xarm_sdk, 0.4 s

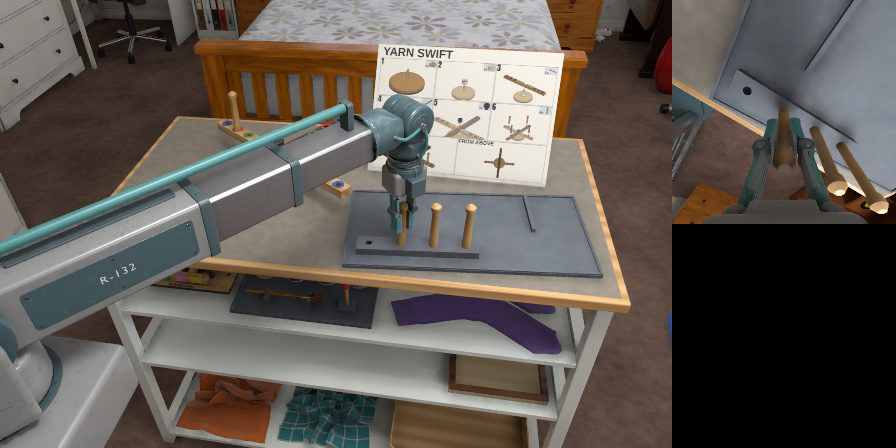R 584 -474 79, 0 0 -100, 64 -77 0, 15. Base. Camera -293 -534 778, 76 17 -62, 18 -98 -4
arm.set_servo_cartesian([584.3, -474.2, 79.0, -179.8, 0.1, 40.0])
arm.set_gripper_position(129)
base.move(0.0, 0.0, 0.0)

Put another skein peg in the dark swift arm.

arm.set_servo_cartesian([590.4, -450.8, 131.8, -179.8, 0.1, 40.0])
arm.set_gripper_position(4)
